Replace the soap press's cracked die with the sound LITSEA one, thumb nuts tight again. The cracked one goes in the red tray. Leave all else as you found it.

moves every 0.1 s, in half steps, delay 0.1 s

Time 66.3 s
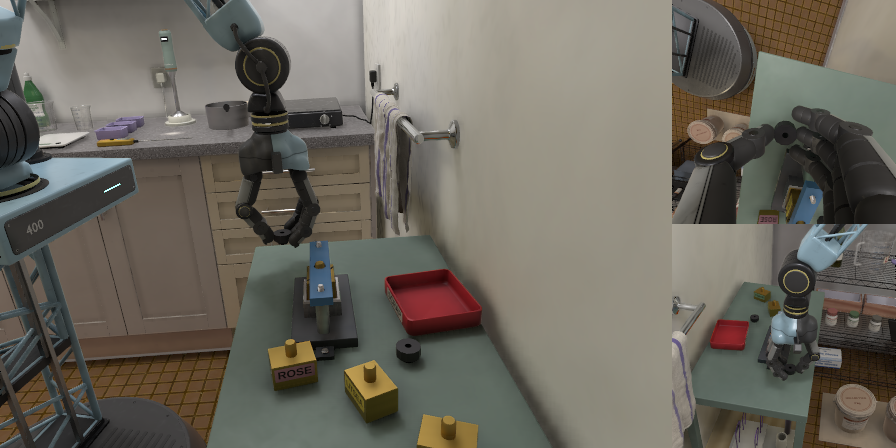C522 R472584445500600500599500516027t500475676i530519677m500526678r470519678e401421442

R496554505499518498500
R498522501
hold
hold
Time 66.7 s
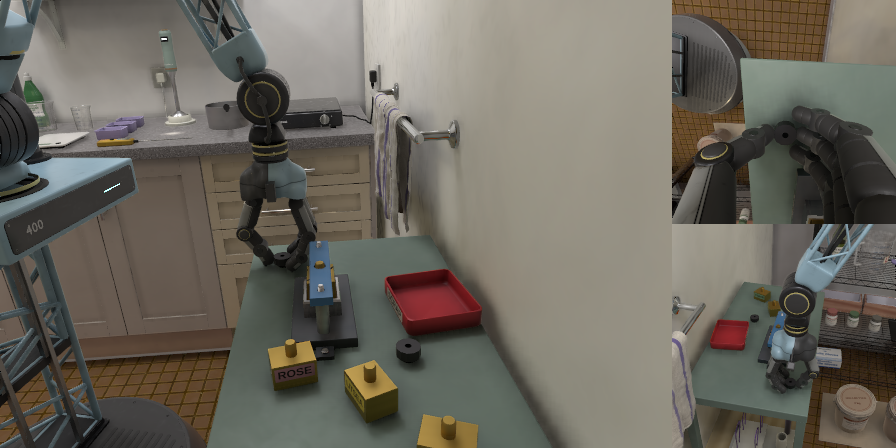C522 R471594446500600500600500504027t500475676i530519677m500526678r470519678e411426444

hold
hold
R500500500
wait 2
Rt500502500m500496499
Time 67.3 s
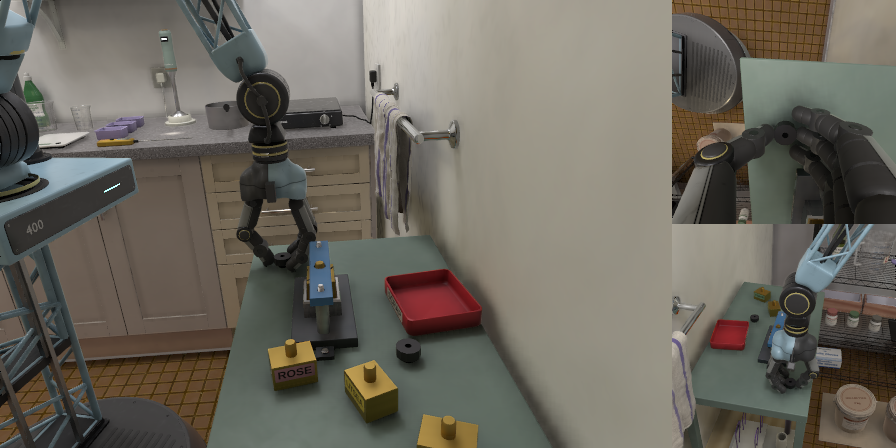C522 R471594446500600500600500505027t500475676i530519677m500526678r470519678e411426444

Rt500501500m500499500
Rt500499500i500501500m500501500r500501500
R500500500500498500500m500501500
Rt500499500i500502500m500501500r500502500
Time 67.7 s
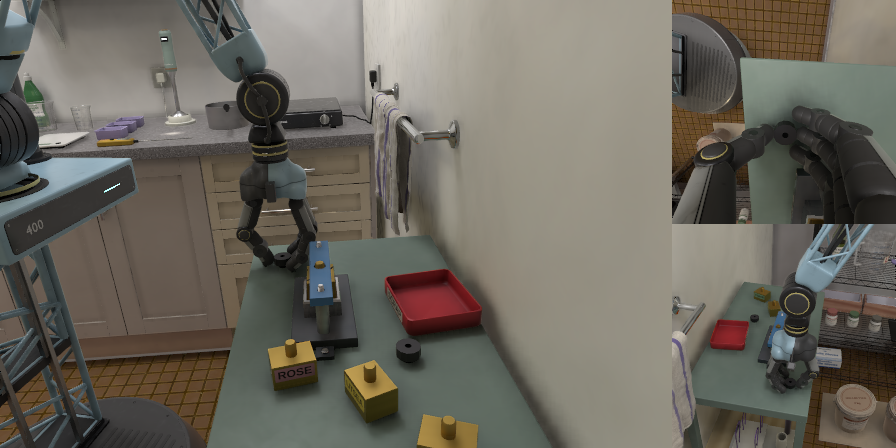C522 R471594446500600500600500505029t500474676i530519677m500527679r470520678e411426444

R500498500t500498500i500502500m500501500r500502500
R500486500t500494500i500506500m500505500r500506500
R500466500t500492499i500510500m500507499r500510500
R501430497t500494500i500510501m500505500
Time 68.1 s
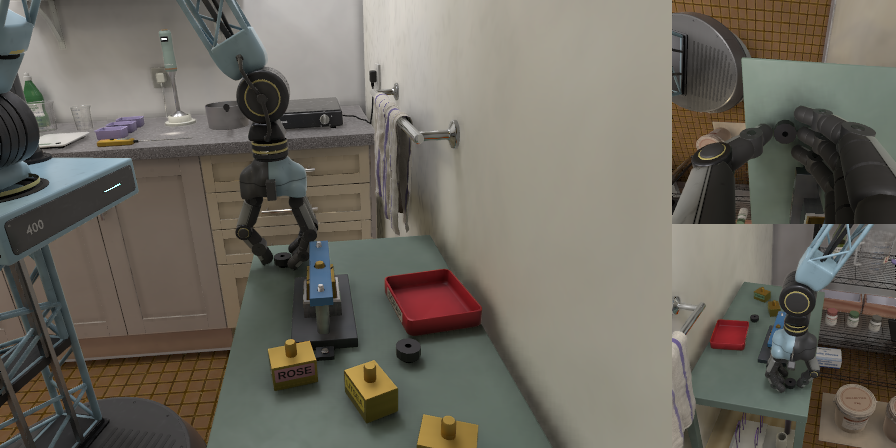C522 R471592446500600500600500506035t500471676i530523677m500530679r470524678e410425444

R504400491m500502500
R516390466500502500500m500499500r500503500
R530404436t500499500
R545440407
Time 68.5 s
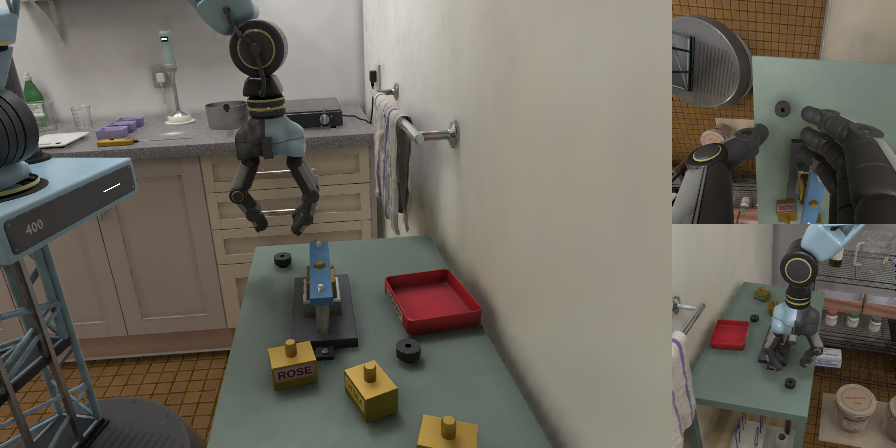C522 R473573442501600500600499505043t500467676i530531678m500533678r470531678e396419444

R554472390m500499500
R557496384
R558506383
R548526396
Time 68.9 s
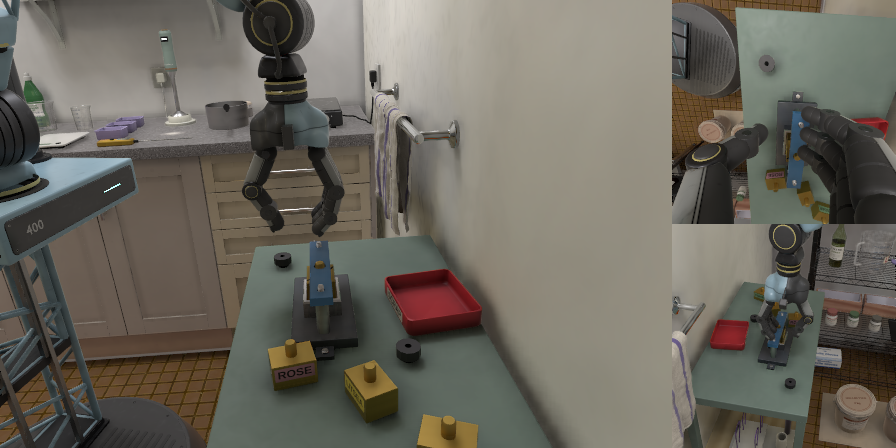C522 R483567420500600500600500505042t500466676i530531678m500532678r470532678e398420437

R539548416
R525556449
R510546479
R501524497
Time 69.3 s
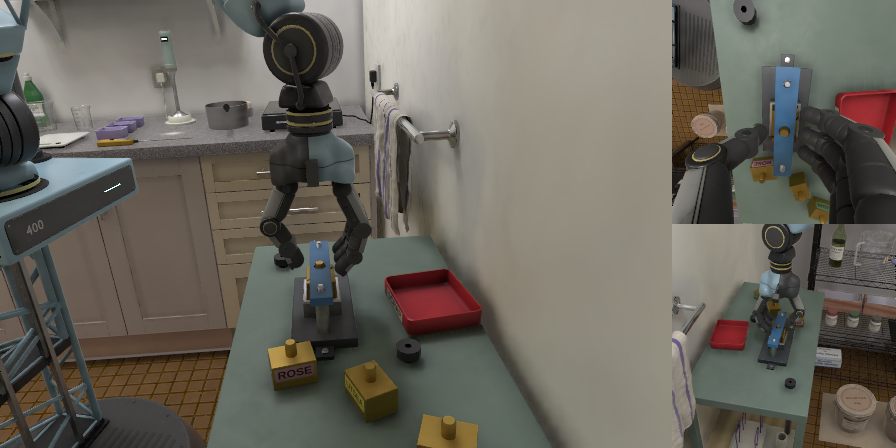C522 R490576405500600501600500505042t500466676i530531678m500532678r470532678e409427428

R498508501
hold
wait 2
Rt500504500i500496500m500496500r500497500
Rt500507500i500493500m500493500r500494500
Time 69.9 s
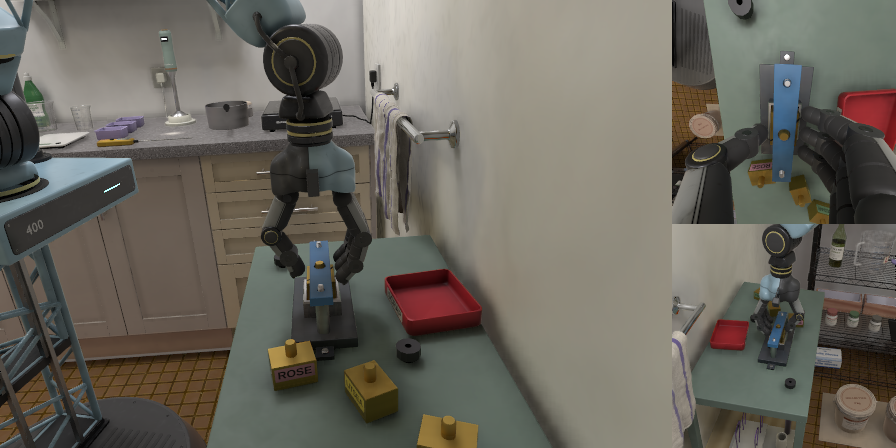C522 R490578405500600500600500505042t500466676i530531678m500532678r470532678e410428427

Rt500511500i500495500m500490500r500491500
Rt500505500i500495500m500495500r500496500
Rt500506500i500495500m500495500r500496500
Rt500502499i500499499m500499499r500501500
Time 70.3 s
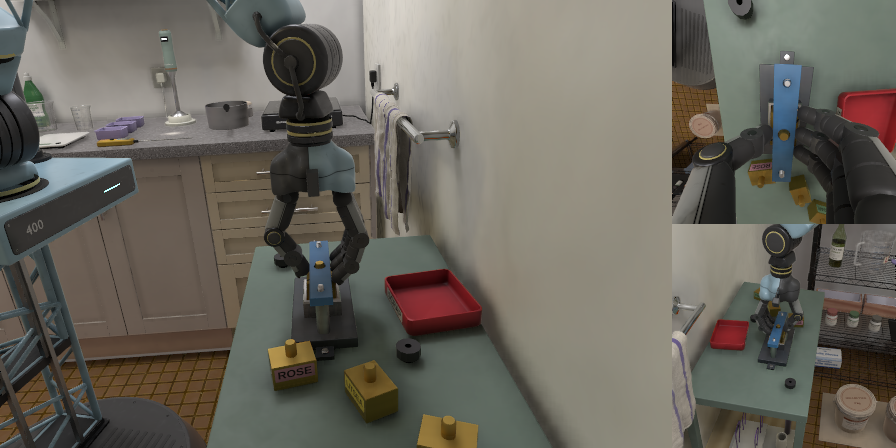C522 R490578405500600500600500505027t500474676i530525678m500524678r470525678e410428427

Rt500510496i500496498m500495498r500496499
Rt500518493i500493497m500491497r500492497
R500496500t500522491i500489497m500487496r500488497
R500492500r500488497
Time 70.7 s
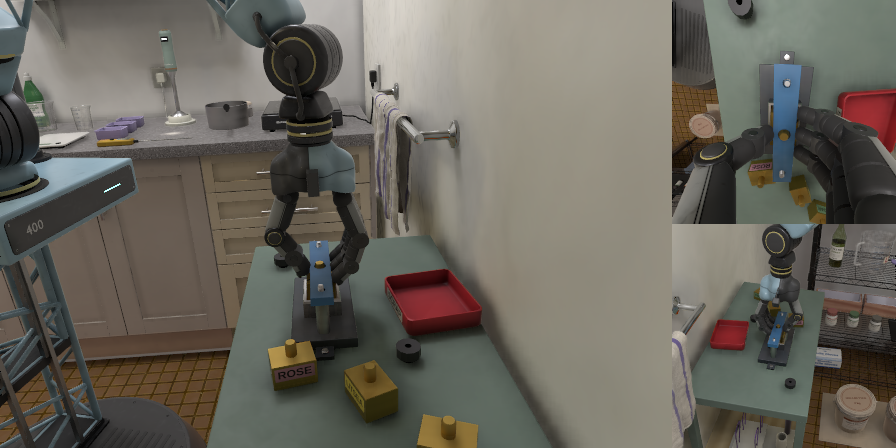C522 R490578405500600500600500505025t500476675i530524678m500524678r470524678e410428427

R500482500t500521492i500488497m500487496
R500470500m500487496
R500466500r500489496
R498472501i500489496
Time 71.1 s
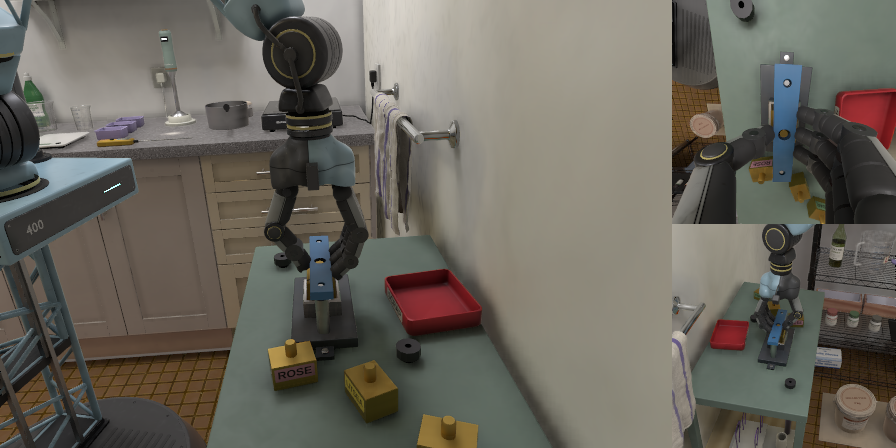C522 R490575405501600500600499505024t500476675i530524678m500524678r470524678e409427428

R500486500
hold
hold
hold
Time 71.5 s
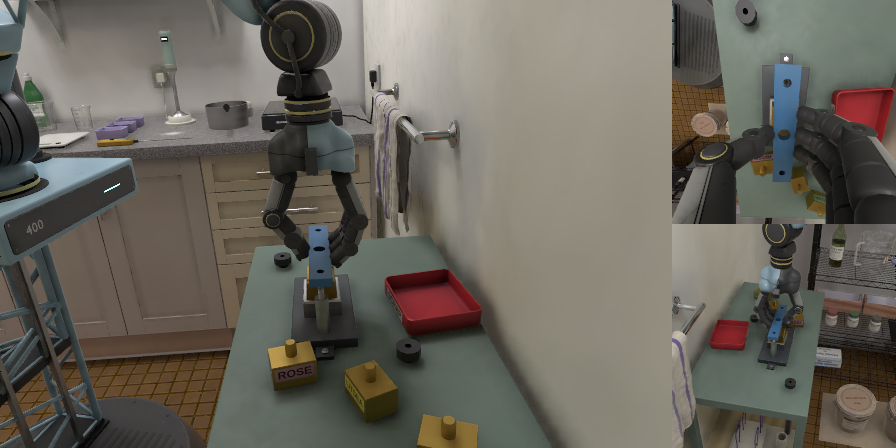C522 R490571405500600500600500505024t500476675i530524678m500524678r470524678e407426429

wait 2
R500490512
R504484528498500501500
R508486568496500500500
R513496603493500500500
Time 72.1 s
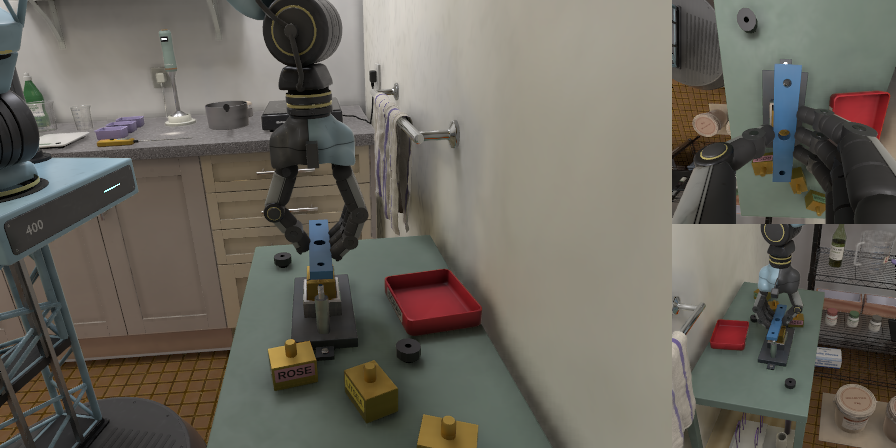C522 R491569411500600499600500505024t500476675i530524678m500524678r470524678e406425432

R516502630490500499500
R516510634490500499500
R513540622493500500500
R511576600496500500500
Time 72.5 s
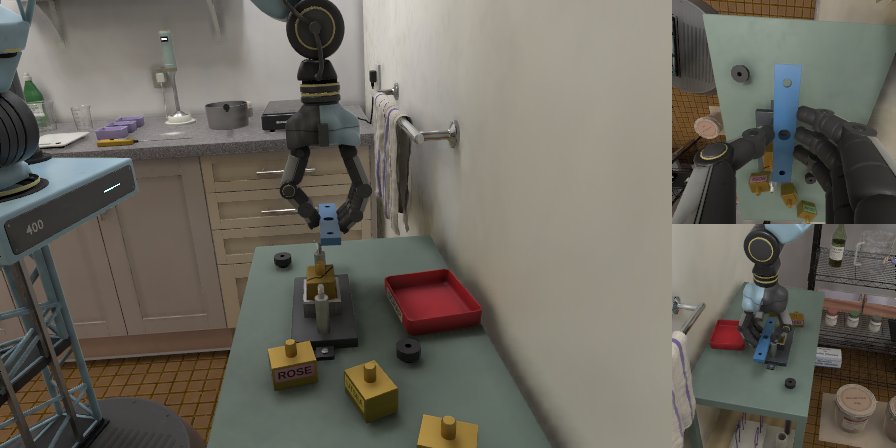C522 R494571434501600493600500505024t500476675i530524678m500524678r470524678e407424442

R507602560
R503602524499500498500
R499574503
R499540498
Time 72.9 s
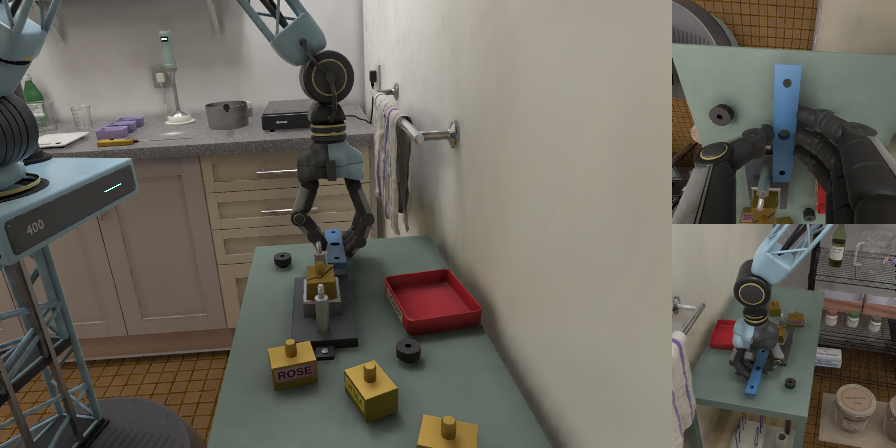C522 R495592445500600491600500504024t500476675i530524678m500524678r470524678e422433449

R500512500500500500500
hold
hold
hold
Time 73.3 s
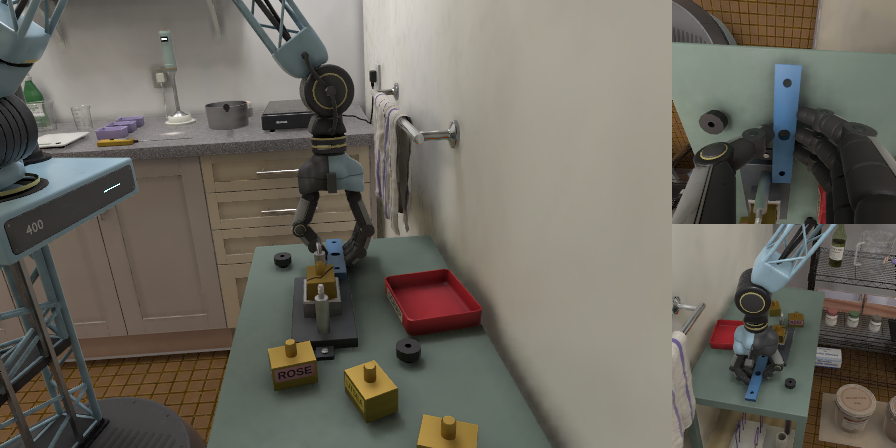C522 R495593445500600491600500504024t500476675i530524678m500524678r470524677e423434450

hold
R499502498t500510496i500495498m500494498r500494498
Rt500501500i500499500m500499500r500499500
Rt500499500i500501500m500501500r500501500
R500502500500498500500
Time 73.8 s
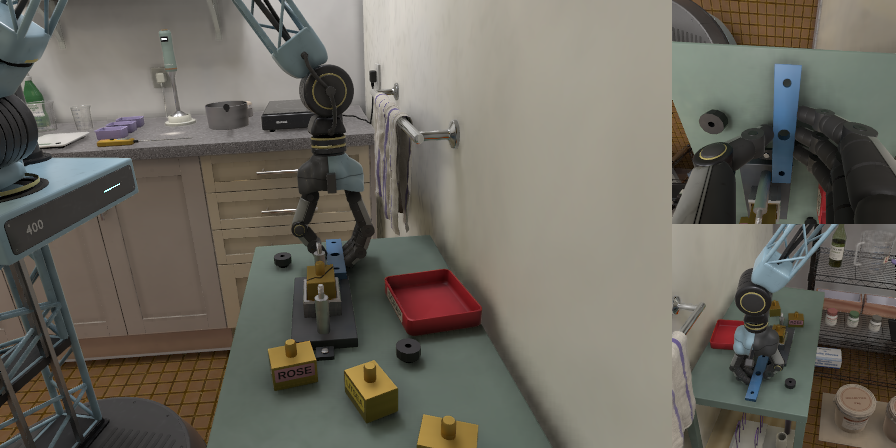C522 R495593445501600491600500504026t500474676i530524678m500524678r470524677e423434450

Rt500500499i500501500m500501500r500501500
R500500500t500500499i500501500m500502500r500502500
R501490497t500495500i500505500m500506500r500506500
R499472491t500490500i500510500m500509500r500509500
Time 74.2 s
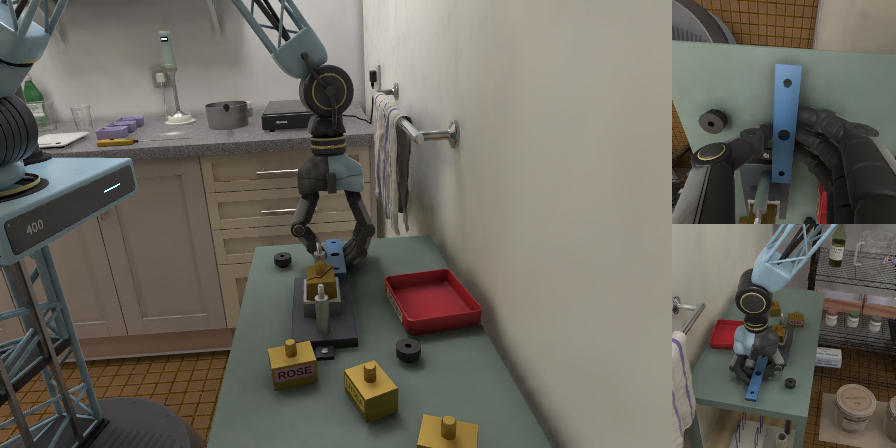C522 R495593445501600491600500505029t500473675i530526678m500526678r470526677e423434450

R497438469503500501500t500488500i500511500m500510500r500510500
R493410440506502501500t500491500i500507500
R489404408507502500500
R486420388507500500500m500501500
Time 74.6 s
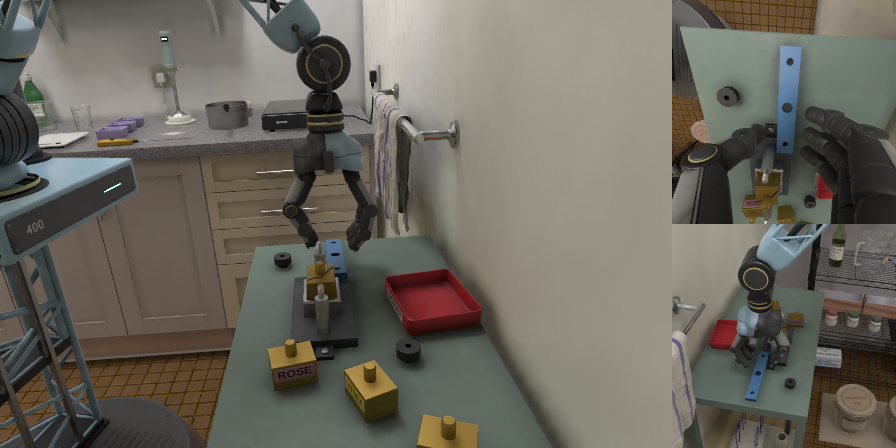C522 R494577434501600493600500505051t500462675i530536678m500536678r470536678e412427443

R486454381508500502500
R486488381508500502500
R487528397507500500500
R490552421504500500500
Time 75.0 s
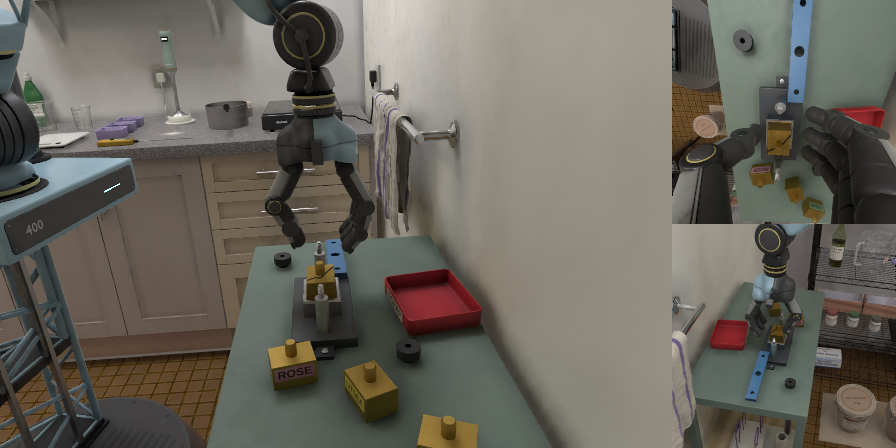C522 R491572413500600498600500505052t500461675i530536678m500536678r470537678e407425434

R496554456
R499540484
R499520498500500500500
hold
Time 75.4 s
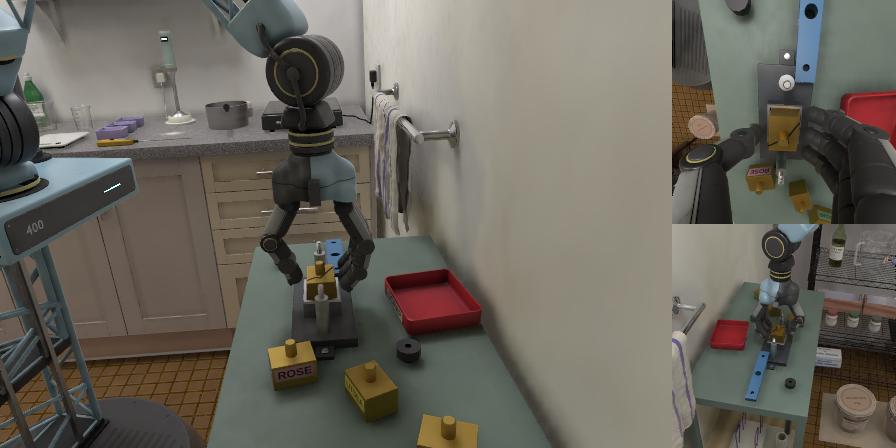C522 R490582406500600500600500505052t500461675i530536678m500536678r470537678e413430426

hold
hold
hold
Rt500503500i500497500m500496500r500497500
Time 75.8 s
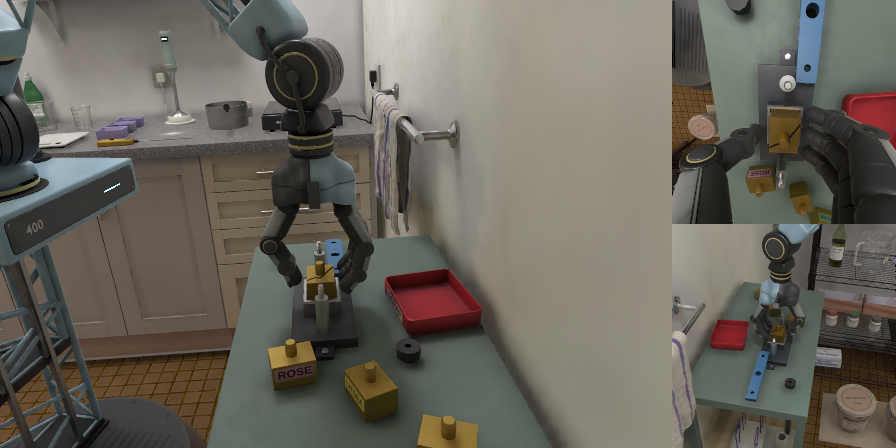C522 R490582405500600500600500505052t500461675i530536678m500536678r470537678e413430426

Rt500506500i500493500m500493500r500494500
Rt500509500i500490500m500490500r500491500
Rt500511500i500489500m500489500r500489500
Rt500511501i500488500m500488500r500489501
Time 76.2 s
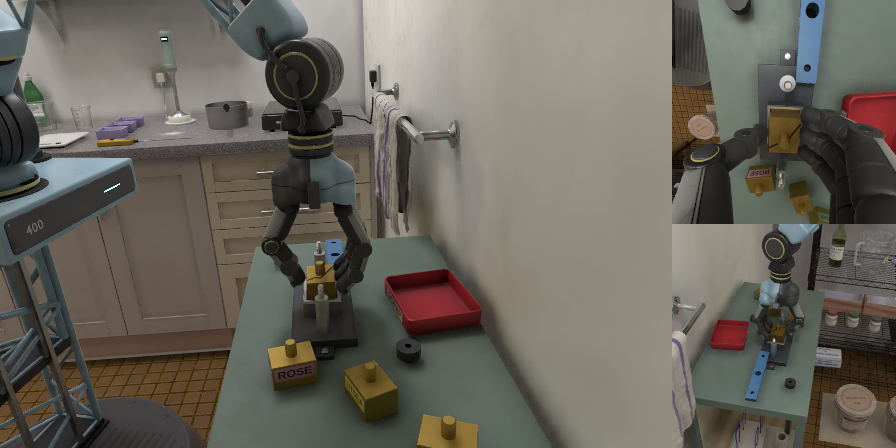C522 R490582405500600500600500505037t500468676i530528678m500529679r470529678e413430426

Rt500499500i500500499m500499499r500501500
Rt500510496i500495497m500494497r500497498
Rt500522491i500490496m500489495r500491496
Rt500530487i500485495m500484494r500486495
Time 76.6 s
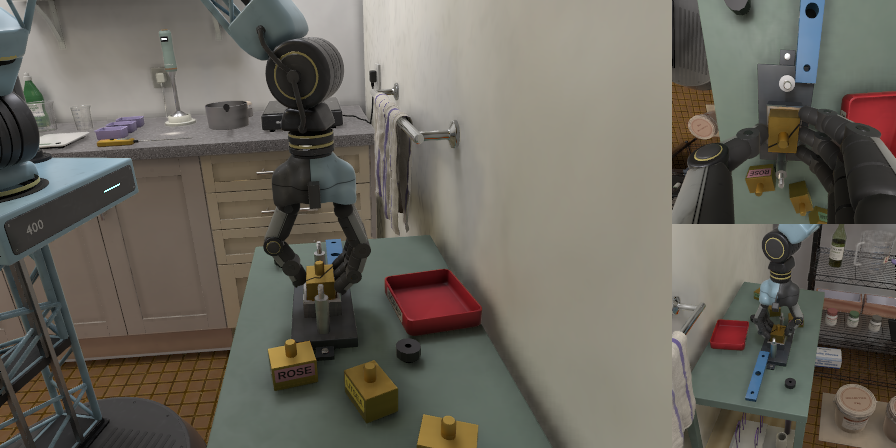C522 R490582405500600500600500505035t500469676i530527678m500528678r470528678e413430426

Rt500528489m500484495
R500496500t500528489i500484495m500483495r500486496
R500492500
R500482500
R500468500
R500464500
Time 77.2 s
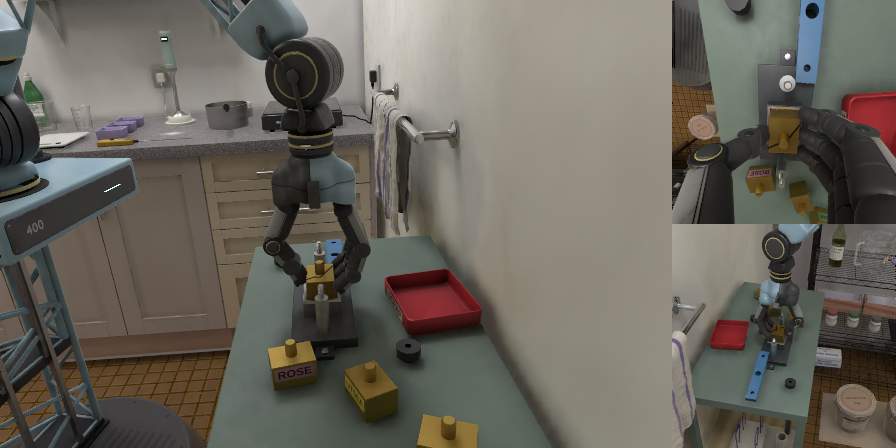C522 R490581405500600500600500505034t500470675i530527678m500528678r470527677e411429427

R500468500
R500480500
hold
hold
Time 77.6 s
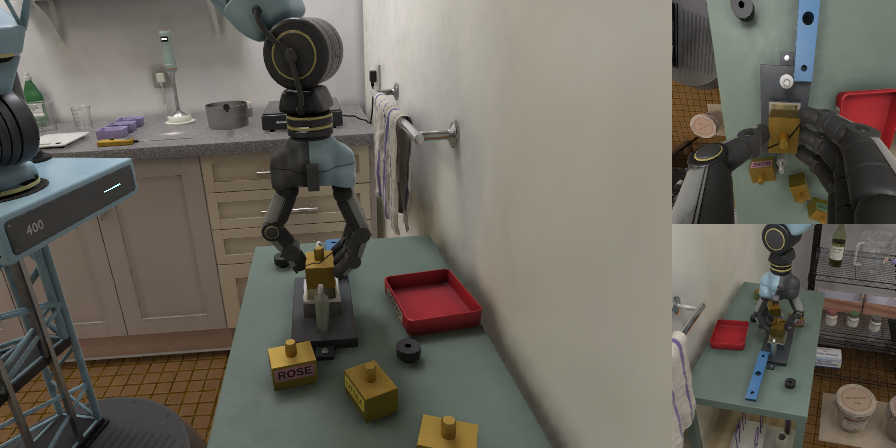C522 R490576405500600500600500505034t500470675i530527678m500528678r470527677e409427427

hold
hold
hold
R509496499500490500500
R522496501500474500500
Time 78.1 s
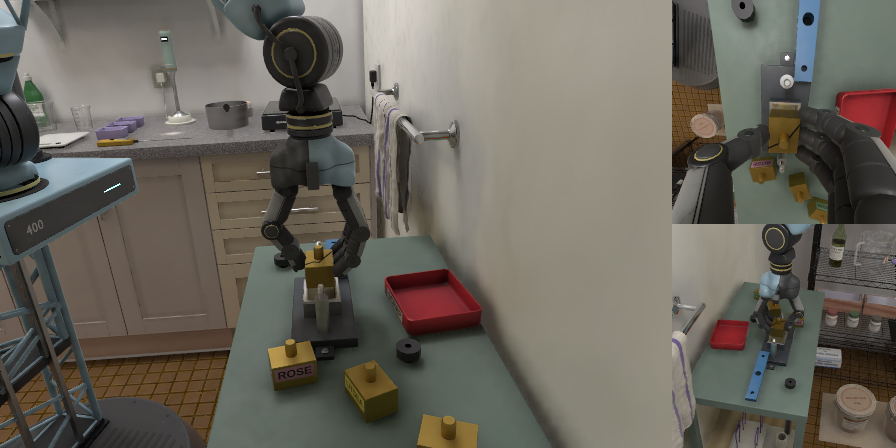C522 R490576405500600500600500505034t500470675i530527678m500528678r470527677e409428427

R545496500500446500500
R567496500500418500500
R580496499500402500500
R585496500500396500500
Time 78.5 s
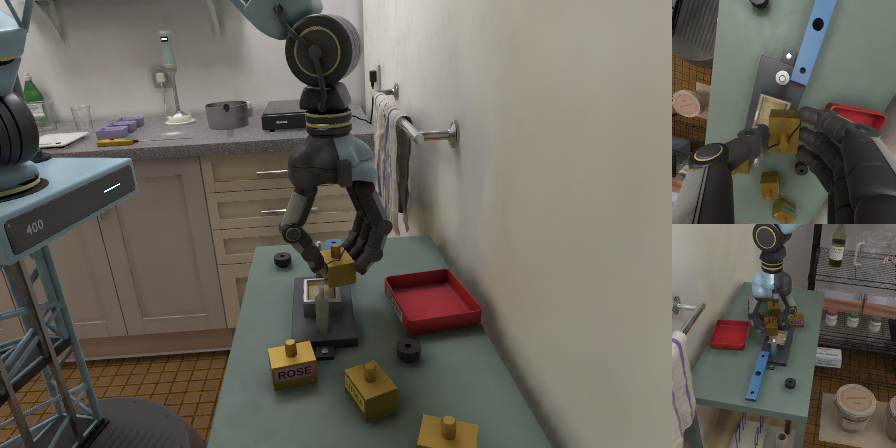C522 R501576405500600500588500547034t500470675i530527678m500528678r470527677e415433421

R585496500501394497500
R585498500501394497500
R583510500501396497500
R580524499500400500500
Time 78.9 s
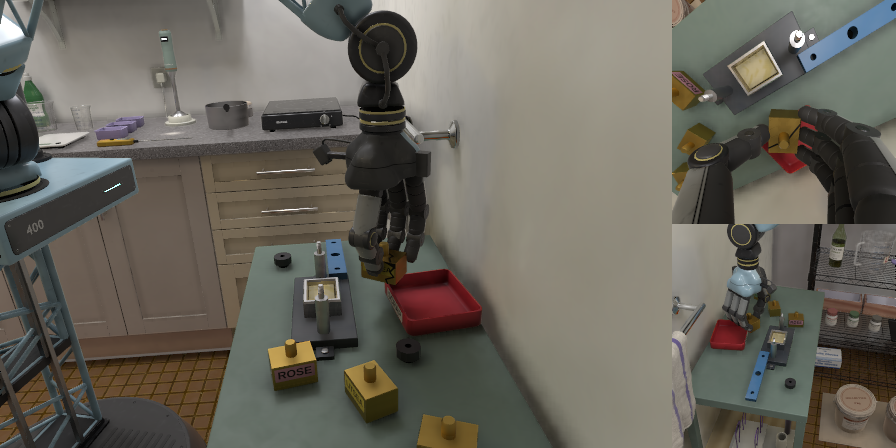C522 R518576405500600500534500594034t500470675i530527678m500528678r470527677e424443411

R564550500500420500500
R542566499501446497500
R519554500501474497500
R506528501
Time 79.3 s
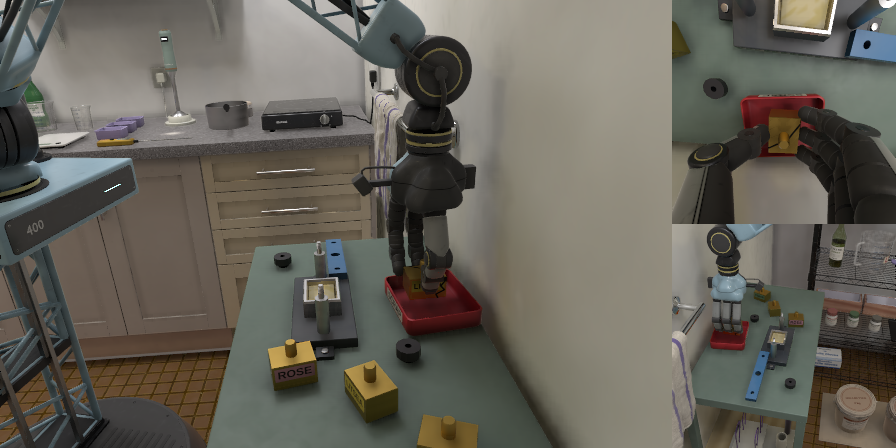C522 R529585405499600500487500599034t500470675i530527678m500528678r470527677e432454405

hold
R497498502
hold
hold
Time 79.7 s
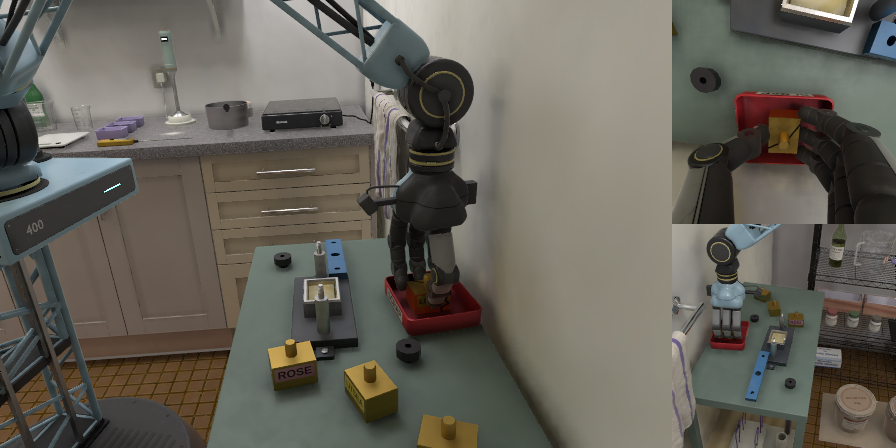C522 R530589405500600500483500599034t500470675i530527678m500528678r470527677e434456404

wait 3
R500500500t500514496i500492498m500491498r500492498
Rt500501500i500499500m500499500r500499500
Rt500499500i500501500m500501500r500501500
hold
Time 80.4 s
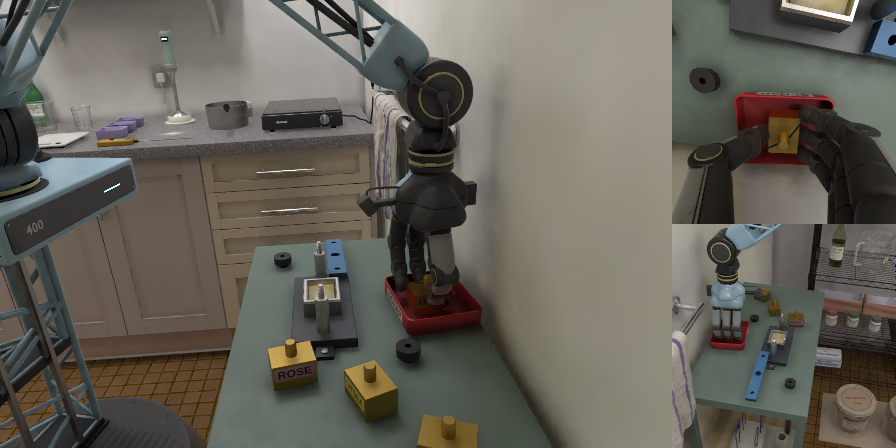C522 R530590405500600500483500599035t500469675i530527678m500528678r470528678e434456404

Rt500500499i500501500m500501500r500501500
R500498500500502500500t500500499i500501500m500501500r500501500
Rt500497500i500504500m500504500r500504500
R500496500t500497500
R500484500
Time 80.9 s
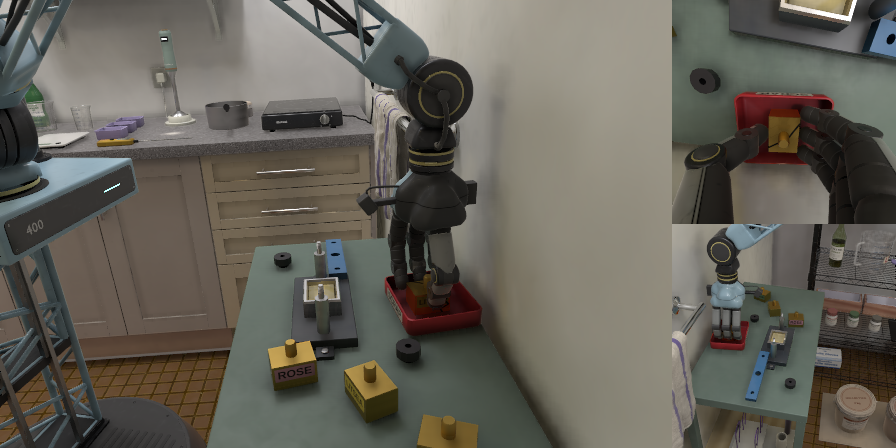C522 R530589405500600500484500599043t500466675i530531678m500532678r470532678e434456405

R499468498i500502500
R495446492500504500500r500501500
R487436480500514500500
R472452449500540500500t500499501i500501500
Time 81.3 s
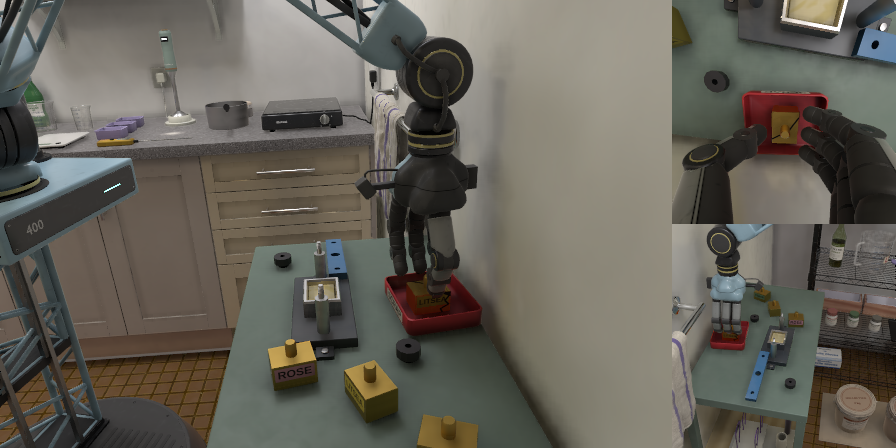C522 R529580403501600500488500599045t500465675i530533678m500533678r470533678e430451405

R456476416500566500500
R444496393501584502500
R441500388501590502500
R443500387500590500500
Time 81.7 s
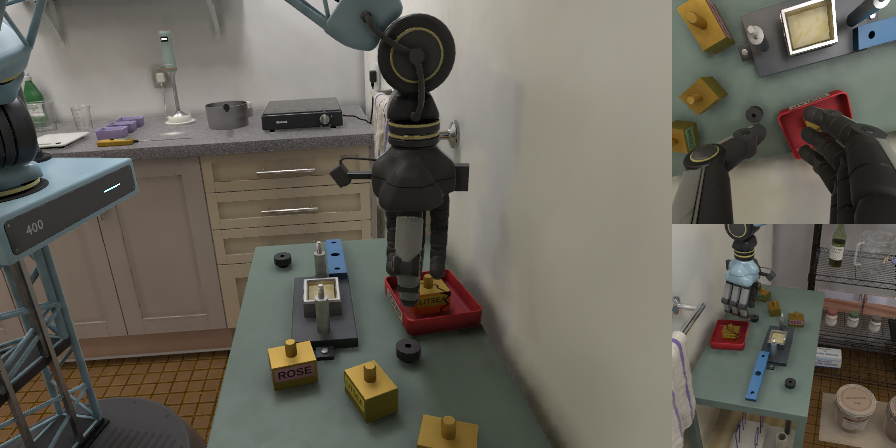C522 R520577387500600500533500595046t500464676i530534678m500534678r470534678e424447404

R443500387500590500500
R443500392500588500500
R448500403498580501500
R463506431498556501500
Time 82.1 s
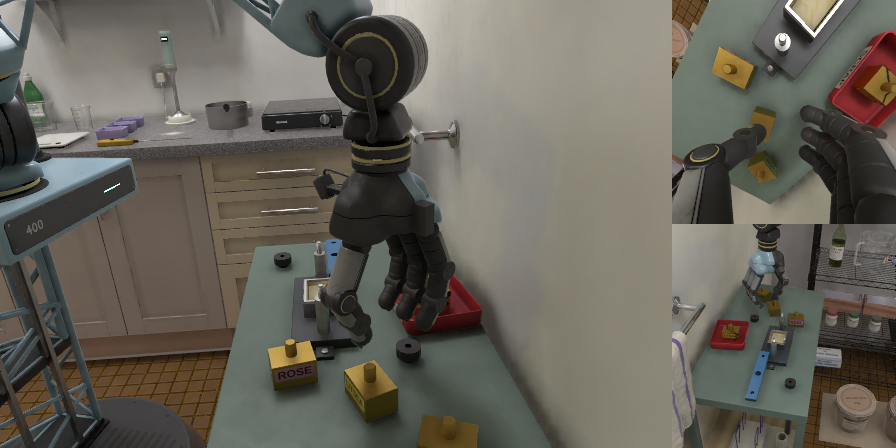C522 R509577365501600500582499557046t500464676i530534678m500534678r470534678e419444401

R481512462500530500500
R493512485
R498506497498502501500
hold
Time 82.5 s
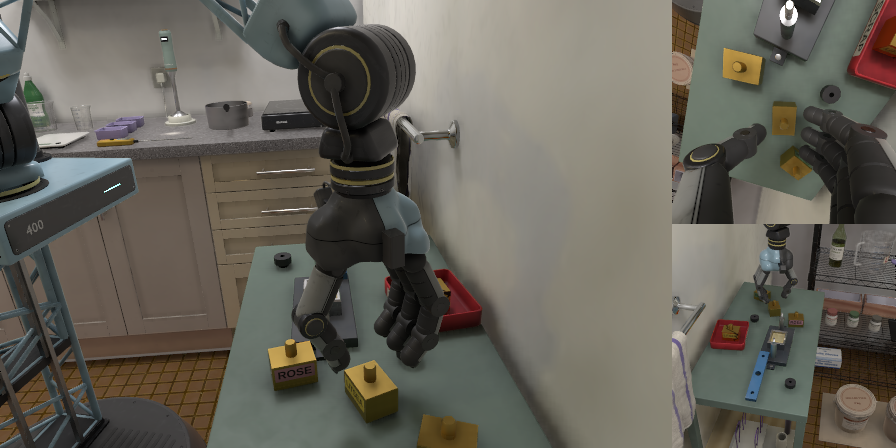C522 R505579358501600500592499540046t500464676i530534678m500534678r470534678e419445400

hold
hold
hold
R501508502t500497500i500503500m500503500r500503500
R501520502
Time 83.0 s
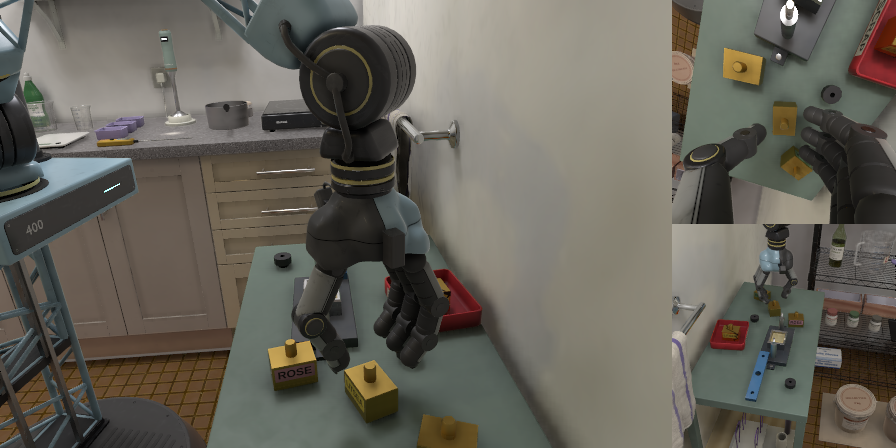C522 R505579358500600500592500540046t500464676i530534678m500534678r470534678e419445400

R500542500
R502556499
R502550499
R502532499
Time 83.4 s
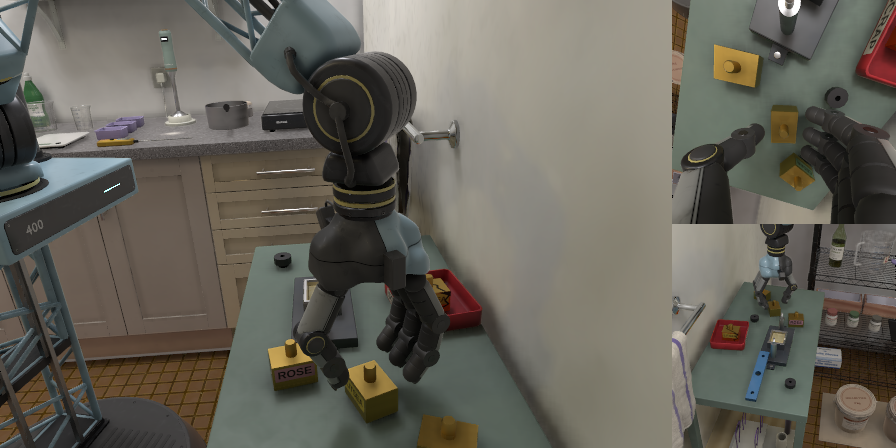C522 R505586358500600500592500540051t500461676i530536678m500536678r470536678e422448398

hold
R497504499
hold
hold
